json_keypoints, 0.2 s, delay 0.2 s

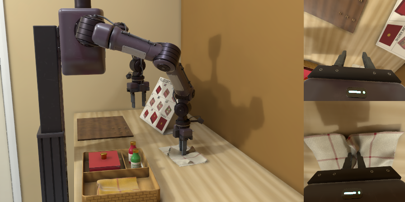R 475 -101 14, 1 0 -100, 12 -99 0, 15. L 324 192 186, 1 -1 -100, 95 32 1, 50. Base. Camera 5 -1583 573, 21 96 -20, 98 -22 -1
{"right": {"points": [474.6, -101.7, 133.5, 473.2, -83.6, 13.6, 477.3, -118.9, 13.5]}, "left": {"points": [322.8, 192.7, 306.2, 357.1, 203.0, 186.4, 290.4, 180.7, 186.0]}, "base": [0.0, 0.0, 0.000]}

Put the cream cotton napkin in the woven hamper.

{"right": {"points": [473.1, -102.2, 128.8, 471.6, -88.5, 8.7, 475.0, -117.8, 8.9]}, "left": {"points": [323.1, 192.3, 306.2, 357.4, 202.6, 186.4, 290.7, 180.3, 186.0]}, "base": [-0.1, 0.0, 0.000]}
